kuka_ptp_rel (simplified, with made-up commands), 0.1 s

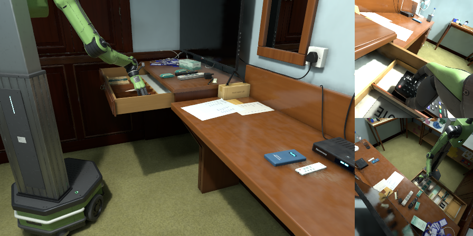R joints 0 27 67 -82 144, 322 -478 732, 25 -9 -97, -78 -60 -14, 39, tips 16 22 124, 24 76 125, 7 75 125, -10 43 56. Torso joints 817. Base. Camera -1081 -1029 1226, 89 21 -39, 23 -97 0

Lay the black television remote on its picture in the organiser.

PTP_REL {A1 0.03, A2 0.00, A3 -0.05, A4 0.02, A5 -0.02}
GRIP(26.0)
SET_thumb({thumb_x 0.0, thumb_y -10.0, thumb_z 2.1})
SET_index({index_x 0.8, index_y 6.2, index_z 1.1})
SET_middle({middle_x -0.1, middle_y 6.1, middle_z 1.0})
